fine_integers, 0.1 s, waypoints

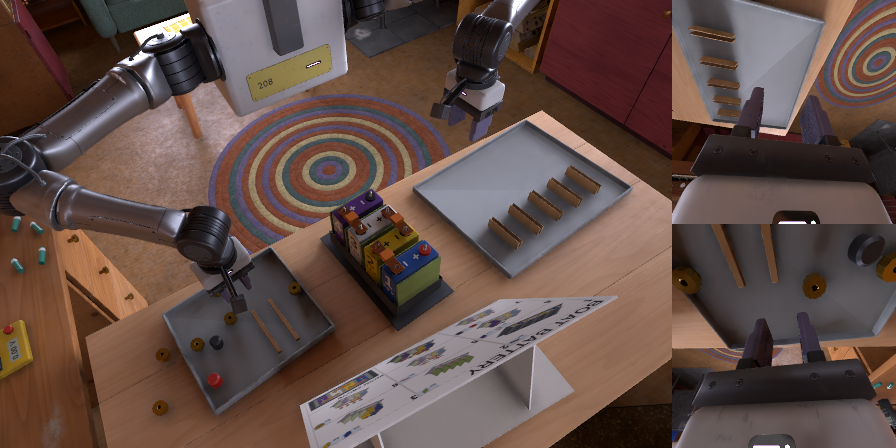R 445 -323 58, 0 0 -100, 17 -99 0, 33. L 457 206 208, 0 0 -100, -100 -9 0, 47. Base. Camera 954 -295 799, -57 23 -79, 48 87 -10
44523,-32264,5765,-31265,-2641,73,3287,45684,20618,20779,23202,-21163,38,4681,0,0,0

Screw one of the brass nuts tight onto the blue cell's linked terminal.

45417,-33055,5231,-31144,-4141,-50,3287,45716,20601,20747,23199,-21163,82,4681,-26,-2,0
